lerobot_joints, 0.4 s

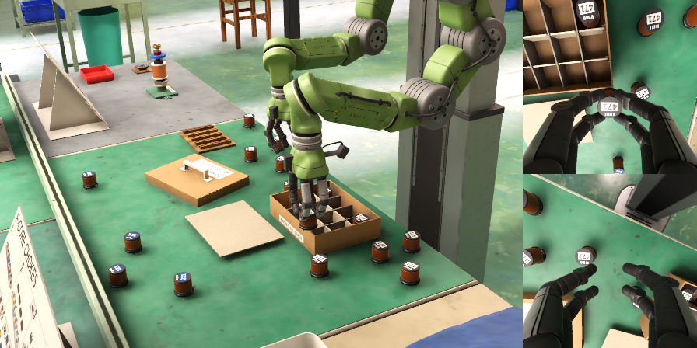R joints -15 -67 80 86 134 129 35, 277 -145 92, -8 -2 -100, -40 91 2, 36, tips 19 -26 146, 18 26 147, -18 26 146, -18 -26 146. L joints 2 -30 62 78 124 143 24, 417 212 110, 0 1 -100, 13 99 1, 11, tips 19 13 146, 18 -14 146, -18 -14 146, -18 13 146. Torso joints 771. Base. Camera 999 1290 779, -37 -83 -43, -90 43 -5
{"right_j1.pos": -14.8, "right_j2.pos": -67.4, "right_j3.pos": 79.7, "right_j4.pos": 85.8, "right_j5.pos": 133.7, "right_j6.pos": 129.1, "right_j7.pos": 34.6, "right_grip.pos": 29, "right_thumb_x.pos": 18.5, "right_thumb_y.pos": -25.9, "right_thumb_z.pos": 146.4, "right_index_x.pos": 18.4, "right_index_y.pos": 26.5, "right_index_z.pos": 146.9, "right_middle_x.pos": -18.4, "right_middle_y.pos": 25.7, "right_middle_z.pos": 146.1, "right_ring_x.pos": -18.4, "right_ring_y.pos": -25.6, "right_ring_z.pos": 146.1, "left_j1.pos": 2.2, "left_j2.pos": -30.2, "left_j3.pos": 62.4, "left_j4.pos": 78.5, "left_j5.pos": 123.6, "left_j6.pos": 142.7, "left_j7.pos": 24.1, "left_grip.pos": 9, "left_thumb_x.pos": 18.9, "left_thumb_y.pos": 13.0, "left_thumb_z.pos": 146.4, "left_index_x.pos": 18.4, "left_index_y.pos": -13.9, "left_index_z.pos": 146.1, "left_middle_x.pos": -18.4, "left_middle_y.pos": -13.6, "left_middle_z.pos": 146.0, "left_ring_x.pos": -18.4, "left_ring_y.pos": 13.4, "left_ring_z.pos": 146.0, "t1.pos": 770.8, "forward.pos": 0.0, "left.pos": 0.0, "turn_left.pos": 0.0}

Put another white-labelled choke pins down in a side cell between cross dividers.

{"right_j1.pos": 1.3, "right_j2.pos": -67.5, "right_j3.pos": 69.0, "right_j4.pos": 98.4, "right_j5.pos": 136.4, "right_j6.pos": 124.5, "right_j7.pos": 26.0, "right_grip.pos": 29, "right_thumb_x.pos": 18.5, "right_thumb_y.pos": -25.8, "right_thumb_z.pos": 146.4, "right_index_x.pos": 18.4, "right_index_y.pos": 26.4, "right_index_z.pos": 147.0, "right_middle_x.pos": -18.4, "right_middle_y.pos": 25.2, "right_middle_z.pos": 146.0, "right_ring_x.pos": -18.4, "right_ring_y.pos": -24.9, "right_ring_z.pos": 146.1, "left_j1.pos": -9.7, "left_j2.pos": -48.3, "left_j3.pos": 57.7, "left_j4.pos": 101.5, "left_j5.pos": 123.2, "left_j6.pos": 143.9, "left_j7.pos": 41.1, "left_grip.pos": 0, "left_thumb_x.pos": 18.0, "left_thumb_y.pos": 0.8, "left_thumb_z.pos": 140.8, "left_index_x.pos": 18.4, "left_index_y.pos": 5.2, "left_index_z.pos": 137.4, "left_middle_x.pos": -18.4, "left_middle_y.pos": 4.4, "left_middle_z.pos": 138.2, "left_ring_x.pos": -18.4, "left_ring_y.pos": -3.9, "left_ring_z.pos": 138.1, "t1.pos": 770.9, "forward.pos": 0.0, "left.pos": 0.0, "turn_left.pos": 0.0}
